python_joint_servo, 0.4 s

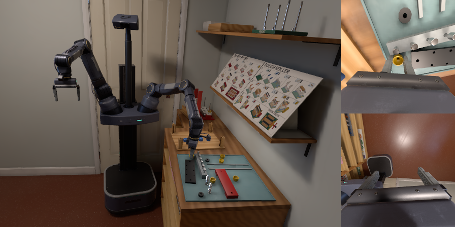R joints -13 1 -31 93 -19 80 -16, 363 -399 349, 0 0 -100, 0 -100 0, 110. L joints 22 65 18 57 -41 61 64, 616 332 28, 0 0 -100, 85 -53 0, 29. Torso joints 576. Base. Camera 1682 -182 772, -88 29 -37, 29 96 7
right.servo_j([-0.222, 0.014, -0.534, 1.622, -0.329, 1.405, -0.274])
right.gripper.move(0.110)
left.servo_j([0.390, 1.128, 0.310, 0.990, -0.718, 1.064, 1.109])
left.gripper.move(0.029)
torso.move(0.576)
base.move(0.000, 0.000, 0.000)

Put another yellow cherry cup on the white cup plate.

right.servo_j([-0.222, 0.013, -0.534, 1.623, -0.330, 1.404, -0.273])
left.servo_j([0.399, 1.009, 0.349, 1.060, -0.712, 1.127, 1.114])
left.gripper.move(0.020)
